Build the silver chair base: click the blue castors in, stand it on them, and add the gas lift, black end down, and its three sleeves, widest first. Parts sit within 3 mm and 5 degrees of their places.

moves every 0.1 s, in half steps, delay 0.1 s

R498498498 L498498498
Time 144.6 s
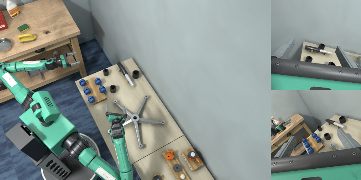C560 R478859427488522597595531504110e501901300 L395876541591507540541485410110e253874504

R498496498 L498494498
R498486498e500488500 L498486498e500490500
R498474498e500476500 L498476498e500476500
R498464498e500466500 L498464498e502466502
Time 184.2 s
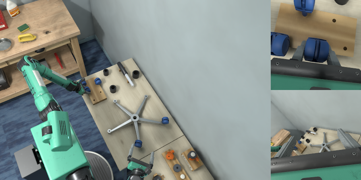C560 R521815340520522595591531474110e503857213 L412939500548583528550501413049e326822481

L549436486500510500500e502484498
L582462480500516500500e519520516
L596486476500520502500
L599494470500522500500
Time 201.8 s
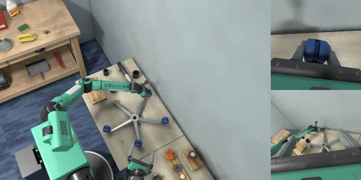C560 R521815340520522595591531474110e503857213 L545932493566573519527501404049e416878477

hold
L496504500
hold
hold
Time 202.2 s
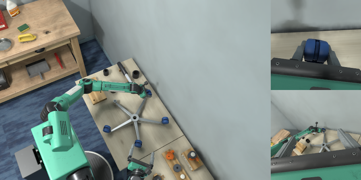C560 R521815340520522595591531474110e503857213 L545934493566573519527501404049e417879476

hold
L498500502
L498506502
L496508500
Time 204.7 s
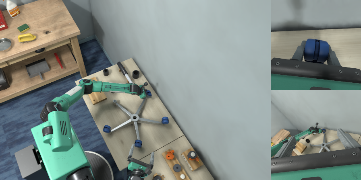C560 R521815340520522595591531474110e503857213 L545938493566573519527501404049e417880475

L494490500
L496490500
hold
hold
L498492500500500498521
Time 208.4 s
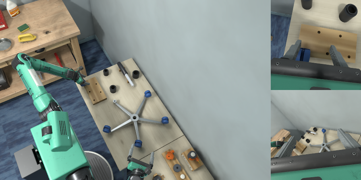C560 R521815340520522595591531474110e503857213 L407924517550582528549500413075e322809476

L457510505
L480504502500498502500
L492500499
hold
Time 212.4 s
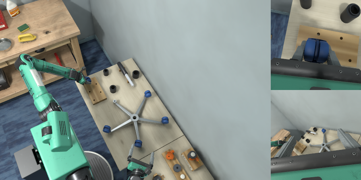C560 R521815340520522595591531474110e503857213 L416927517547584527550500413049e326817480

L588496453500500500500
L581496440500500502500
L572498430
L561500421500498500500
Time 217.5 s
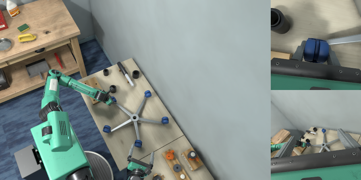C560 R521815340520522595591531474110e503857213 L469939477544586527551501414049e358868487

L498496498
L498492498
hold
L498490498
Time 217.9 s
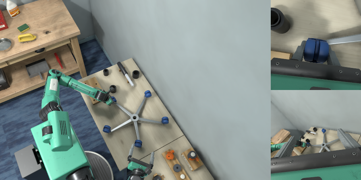C560 R521815340520522595591531474110e503857213 L469939476543586526551501414049e358868487

hold
hold
hold
R508508501502502506460 L498496500500500498521
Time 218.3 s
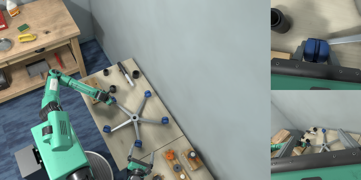C560 R521815340520522595591531474110e503857213 L469938476543586526551501414049e358868487

R524516506503502514460 L498498500
R541526511504504522460 L498500498
R555536516504506530460 L498500498
R559542521503506534475 L496488498
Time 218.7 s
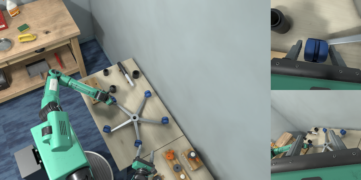C560 R528819343519523595586544472059e503857213 L469938476544586526551500414070e358868487

R558542523505506535500 L494470498
R556544525505504537500e522508522 L493442493500500498500
R552548530503504536500e531528537 L496420494498498494482
R545556540499504536500e538544551 L516416499495496484500
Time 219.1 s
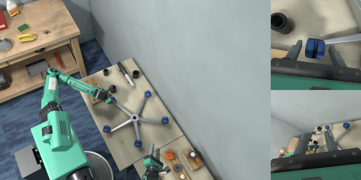C560 R541830349515525596569567472044e506855215 L468929476545585526551500414070e356864488

R538562549497502536500 L534426507492492475500
R534566557495500534500 L545442512490492469500
R527568562495498534500 L551454516489492465500
R519570568493496534500 L551458516489490465500
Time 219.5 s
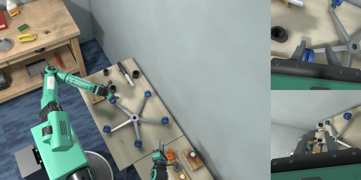C560 R550844360508531595548582469044e514866228 L476914477559577524554484418052e354860489

R511570569491496533500 L549458514491492467500
R502568570490496529500 L547456514489494467500
R494568574488496527500 L545454514489494465500
R486566575486494525500 L543452511489494465500
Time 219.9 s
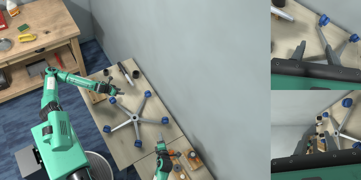C560 R552860377496538592529589465044e521876245 L488905481576561522552463423052e355862488

R478562576484494523500 L539452513487496467500
R474562576484494521500 L537450513487498467500
R472562574484494519500 L533448511487498465500
R468562572482492519500 L531444511485500465500
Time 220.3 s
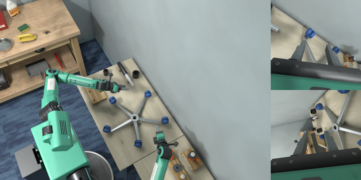C560 R547875394484547587515588455044e525881262 L497894484589542519542443430052e356866487

R464560571481492517500 L527444510485502467500
R458560569479492512500 L523444510484504469500
R453558566477492510500 L519444508484506469500
R449556566475492508500 L516444505484508469500
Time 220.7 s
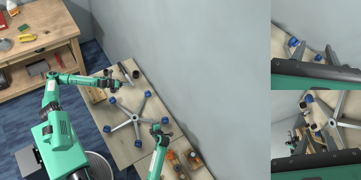C560 R539889411473557577508581443044e528884280 L503882487597521514525426437052e356871485

R447558564473492508500 L509446507484508469500
R447560562473494506500 L504446504484512471500
R447560558472494502500 L500450504482514472500
R448560554468494497500 L496450504482516472500
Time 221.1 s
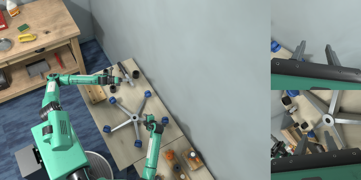C560 R527903425465570562508569428044e528884299 L505871489600499504502416446052e357875483

R448560550466494495500 L490456501484520475500
R452558542467494491500 L484460499484524479500
R461552535467496487500 L478466498483526481500
R472544530469498483500 L470474498483526485500
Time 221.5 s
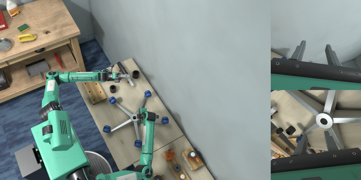C560 R516916436467585541515547413044e526880319 L503862490598481490478411460052e356871485

R478540524469500481500 L466484497483528491500
R484534521472502478500 L460496495484532495500e493454515
R491528517472502476500 L456506496486534501500e495456514
R497526514474502476500 L452518496485532507500e491464509
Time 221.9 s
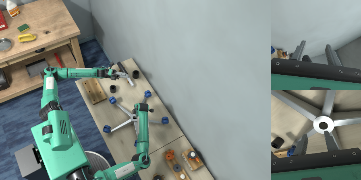C560 R512925442481596520520523405044e521874336 L495860490592472471466409478052e354862488

R501524512476502476500 L448528496485530511500
R501516508480502478500 L448534496487528515500
R500510506483502483500 L448538498488528519500
L446542498488528521500
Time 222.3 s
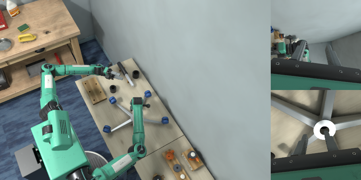C560 R512930445498600502521503402044e515869349 L484867490586477454472404496052e350854489

R500500498498500498500 L448542498488524521500
L460534497491518517500
L472522498493514511500
L484510497498508506500
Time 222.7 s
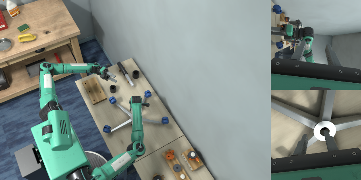C560 R512931445500600500521500402044e513867352 L473876490580484442486401508052e348851489

L494502498
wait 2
L500496496500500500500
hold
R498498496
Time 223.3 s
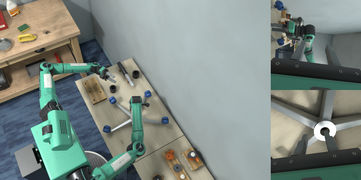C560 R512931446500600500521500402044e513868352 L472877490579485440488401509052e348851489

R496496494
hold
hold
R500498498
hold
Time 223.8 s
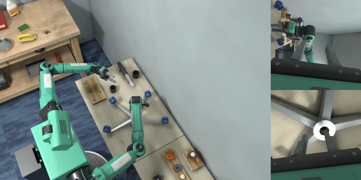C560 R512931445500600500521500402044e513868351 L472877490579485440488401509052e348851489

R498504498
R494514498
R492526497500498500500
R492534499
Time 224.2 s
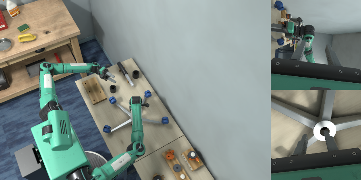C560 R511932445500600500521500402044e513868352 L472877490579485440488401509052e348851489

R494536498500498500500
R496530496
R498524496
R500518498
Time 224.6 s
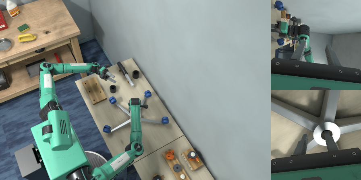C560 R510940445500600500522500403044e510871352 L472877490579485440488401509052e348851489

R498512496500500500465
R498504494
R501500492
hold
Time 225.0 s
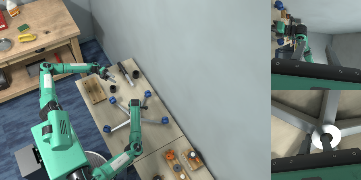C560 R510943445500600499522500402027e509873352 L472877490579485440488401509052e348851489

R500498496500500500500
hold
hold
hold
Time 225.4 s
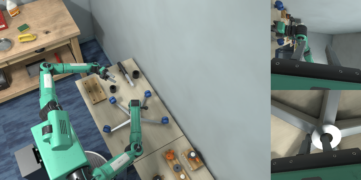C560 R510943445500600501522501402026e510873352 L472877490579485440488401509052e348851489

hold
R500484496
R498466496
R498438496502500500500e512484499
R496412496506498500500e521478492
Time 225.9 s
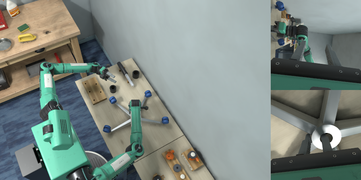C560 R511941445499600501522501402026e511873351 L473877491579485440488401509052e348851489

R495388490512494503500
R495384486516494503500
R495390482524492506500
R494396479529492508500
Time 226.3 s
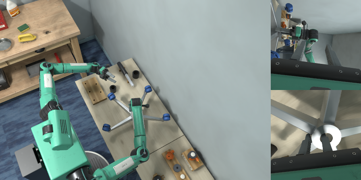C560 R510921443497599513525513404026e519869343 L472877490579485440488401509052e348851489

R494396479531492511500
R494400479531492511500
R494408477533492511500
R496412478533492511500
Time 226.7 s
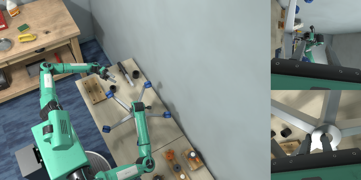C560 R509902439487592536529539412026e527869329 L473877490579485440488401509052e348851489

R498418478533492513500
R498424480533494513500
R495440482535496513500 L498498496
R498436480535496513500
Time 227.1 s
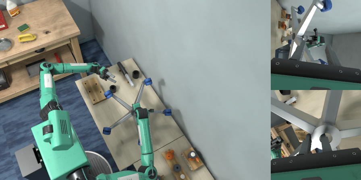C560 R508887435476578557529562427025e531872316 L473877490579485440488401509052e348851489

R498438478533494515500
R500444478535494515500
R497458482535496515500
R499462484533498517500 L498496494
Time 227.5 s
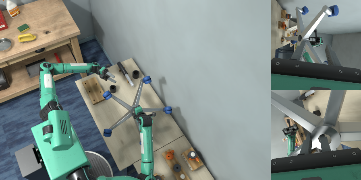C560 R508877432464558573525582448021e529879306 L473877490579485440488401509052e348851489

R499464484535498517500 L503496482500506500500
R499468484535498517500 L513496467500512500500
R499472484533496519500 L525494440500522500500
R501476484533496519500 L535492419500530500500
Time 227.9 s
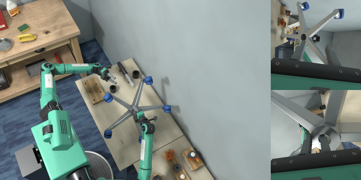C560 R508871429456532584514595471021e524890298 L475877486575485435489401510052e350852490

R501480484533498517500 L542490407500532500500
R499480486533498517500 L544488403500530498500e570532506
R497480486533496519500 L546484403500526498500e570522506
R499482486533498519500 L546480405502520500500e564520503
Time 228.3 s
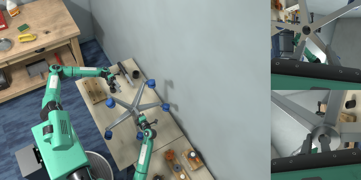C560 R508869427450505587503600496021e514901296 L485875466557484420491401513052e362859491

R499484486527498516500 L543478409502512500500e554522498
R497484488521498514500 L541476419500506500500e546518498
R497486492 L531480438e536510499
R496490496506500504500 L517486461
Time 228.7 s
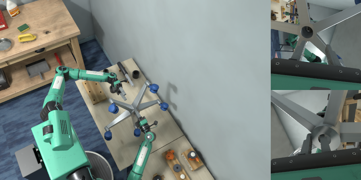C560 R509867424449484585492599514021e503910298 L495871448550484415492401514052e374863491

R496488498504500502500 L506492480
hold
hold
hold
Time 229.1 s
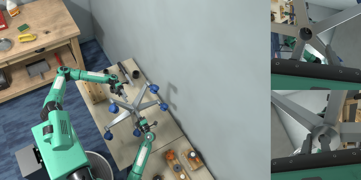C560 R509867425450485585492599513021e503910298 L496870444550484415492401514052e376863491

hold
hold
hold
L496496494
hold
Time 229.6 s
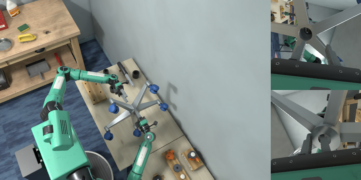C560 R509867425450485585492599513021e503910298 L496870444551484415492401514052e376863491

hold
hold
L507498489496500498500
L516498479490500497500
R498490496 L525498466484500495500
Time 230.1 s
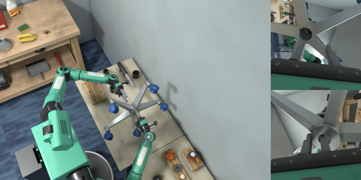C560 R509867425450485585492599513021e503910298 L497870444550483415491401515052e376864491

L529496458483500493500
L527494460488500495500
L521490466
L515488467498500500500
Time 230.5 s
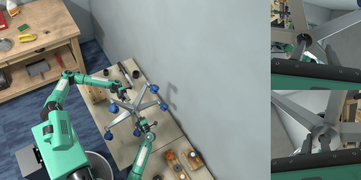C560 R509868424450485585492599513021e503910298 L503870436549472418488404526052e383872488

L513488469
L512488471
L510490475
hold
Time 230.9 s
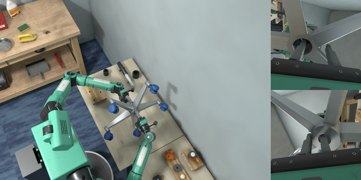C560 R509868425450485585492599513021e503910298 L507868430549471418488404527052e387874487

L498496494
L498496496500500500460
L498496496500500500460
L498496496502500500460
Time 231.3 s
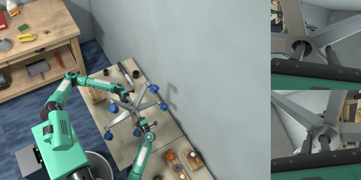C560 R509868425450485585492599513021e503910298 L508867429549471418488404527051e388874486

L498498496502500500477
hold
hold
hold
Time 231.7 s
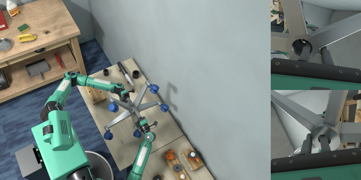C560 R509867425450485585492599512021e503910297 L508868429549473417488404525026e388873487

hold
R496494496506498502515
hold
hold
L498484496
